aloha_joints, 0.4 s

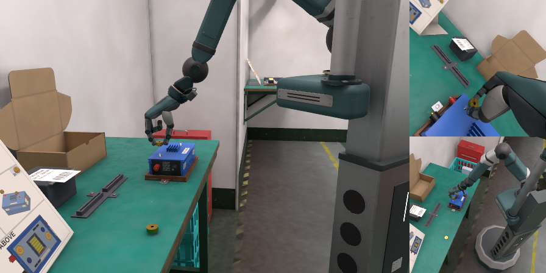R joints -59 42 115 -13 0, 328 472 112, 0 0 -100, 52 85 0, 10, tips 15 29 125, 16 63 126, 7 44 64. Torso joints 719. Base. Camera -556 841 376, 83 -50 -26, -52 -86 -1
[-1.026, 0.727, 2.004, -0.231, 0.001, 0.10, 0.015, 0.029, 0.125, 0.016, 0.063, 0.126, 0.007, 0.044, 0.064, 0.719, 0.000, 0.000, 0.000]

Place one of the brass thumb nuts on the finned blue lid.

[-1.025, 0.756, 1.994, -0.254, -0.005, 0.00, 0.017, 0.041, 0.122, 0.017, 0.052, 0.122, 0.007, 0.044, 0.063, 0.719, 0.000, 0.000, 0.000]
